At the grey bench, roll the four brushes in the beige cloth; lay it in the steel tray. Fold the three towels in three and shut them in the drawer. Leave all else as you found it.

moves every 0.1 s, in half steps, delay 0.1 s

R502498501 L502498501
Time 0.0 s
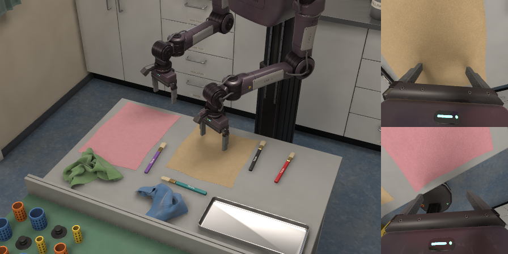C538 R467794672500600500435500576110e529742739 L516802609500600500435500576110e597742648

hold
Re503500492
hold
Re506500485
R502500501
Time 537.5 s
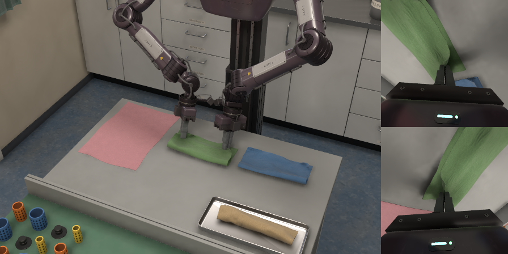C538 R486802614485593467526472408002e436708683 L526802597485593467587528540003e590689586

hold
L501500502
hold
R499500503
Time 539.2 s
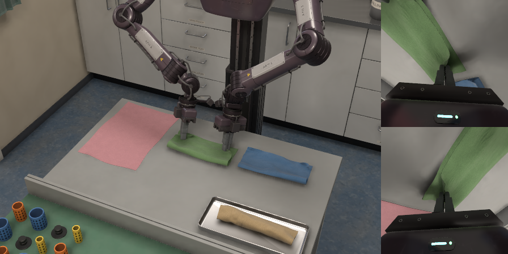C538 R486803614486594470529475408002e436708682 L526803597486594469589526538003e589689586

R501498502517496493532 L503498501516504491532
R502498503517496493500 L501498502517504493500
R500498504515498494500 L500498504515502494500
R502496503510498497500 L502498503509502495500
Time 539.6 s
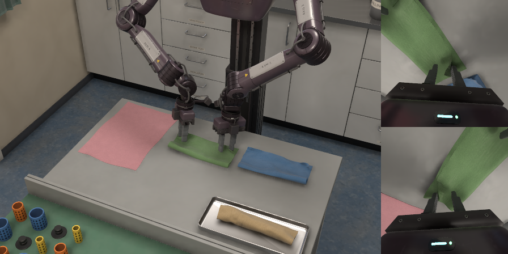C538 R486803614492598481530485406034e439711682 L527803596491598481591516538035e589688585

R501498502
hold
hold
hold
hold
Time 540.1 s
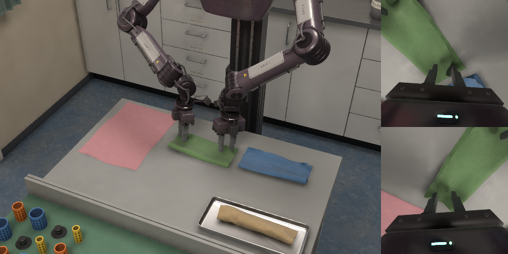C538 R486802615492598484530487405034e440711680 L527802597492598484592513538035e588688585

hold
R497502511505500497497 L509502504505500497497
R495506519509498495500 L518504508510500494500
R492506523510498494500 L522504511510502494496
R492502523509498495494 L521502509509502495500
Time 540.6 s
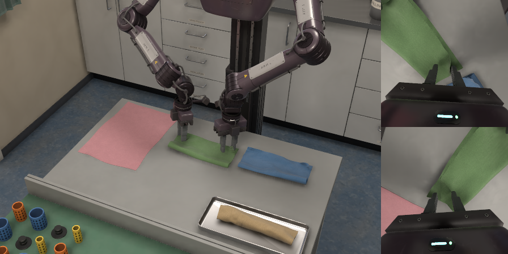C538 R485803617495599488531490405034e440711681 L529803598495599489592509538031e589688585

R492500523506500499500 L523502508
R493500524 L525500509502500499500
R492500527502500499500 L527500512502500499500
R491500528 L526500510502500499497
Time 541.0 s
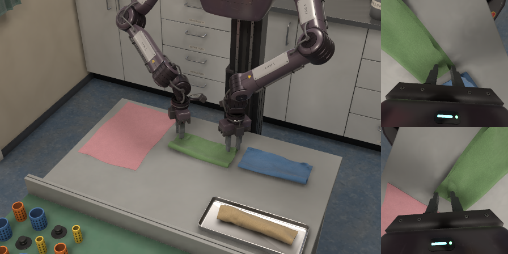C538 R483804622496600492531494405028e439711683 L534804599497600492593506537031e592687585

R491500525 L524500510
R492500523500500500497 L521498509
R495500519 L518498508
R498498517502502499500 L515498510500498500500
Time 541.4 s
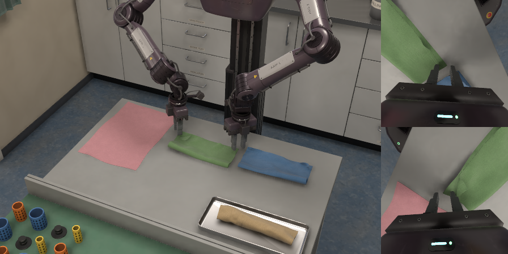C538 R481804627497600493531494405028e436710687 L539804601497600493593505538028e596687585

R502492515497514499500 L512492509499488503500e511494499
R502482512494526501504 L508484507498476505503
R501472511493530499500 L506472506497468506500
R500464509493532499506 L507464508494466506504
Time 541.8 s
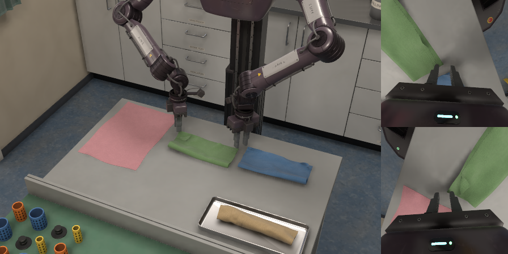C538 R481801629496599491518492402025e435709691 L541801602495600492587508549028e599686585

R501464506493532499500 L503462505494468506500
R502466503493532499510 L502466503497468506505
R503466501495532498500 L499466503498468505500
R504466500496532497504 L497466502500468504504
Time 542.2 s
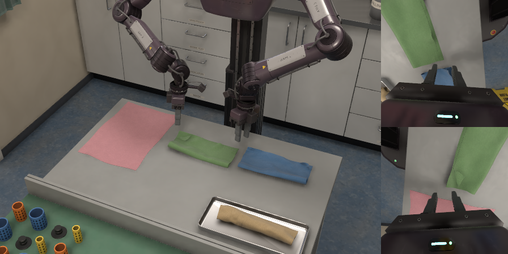C538 R481794630494599487494486401035e434709695 L542794603494599487572514568037e605685586

R505466497495534496500 L496466500500468504500
R506466499495534496505 L492468502498468505504
R506466499496532497500 L490466503498468505500
R507468496496530497500 L491468500500470504500e496494497
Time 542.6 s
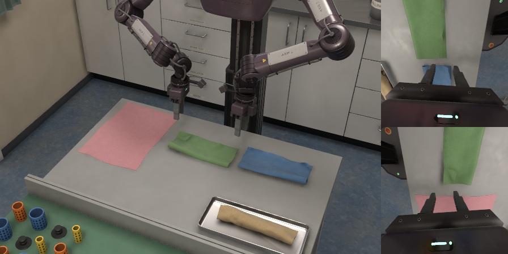C538 R482786630493599485469483406044e436711697 L540786603493599485552517584045e607684586

R505482497497518499500 L494480501500480504500e496494497
R503494501
hold
R501498502500500500500
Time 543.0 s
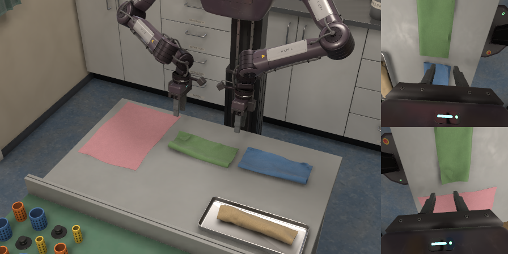C538 R483783629492598484459482411044e438712696 L539783603492598484541518589045e607684586

hold
R502500499500498500507
R504504491502488499500
R506510485506474499514
R506514483507468501500
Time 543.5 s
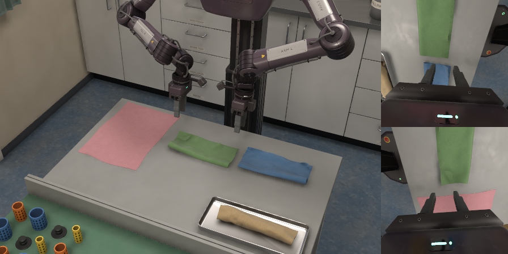C538 R484784628494599485464484408044e438712695 L539783603492598484541518589045e607684586

R505514481507468501519
R506514483506470499500
R504516486506470499507
R505518488505468502500
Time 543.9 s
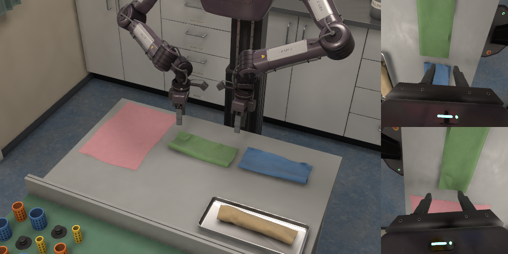C538 R485787623497599489487489401072e439712689 L539783603492598484541518589045e607684586

R504518491507468501507
R501518490506470499500
R502520492506470499508
R503522494505468502500
